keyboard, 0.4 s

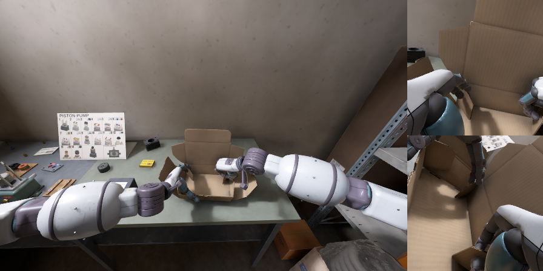R 115 582 503, 10 95 29, -83 -8 55, 0, tips 24 46 133, 28 64 135, 8 56 78. L -54 555 437, 63 73 26, 31 8 -95, 119, tips 22 35 140, 32 -146 143, 6 -144 146. Base. Head 0 33. Camera 621, 0 54 84, 100 0 0

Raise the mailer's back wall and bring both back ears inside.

L> a6 r4 w6 x1 index 0 4 3 middle 0 3 1
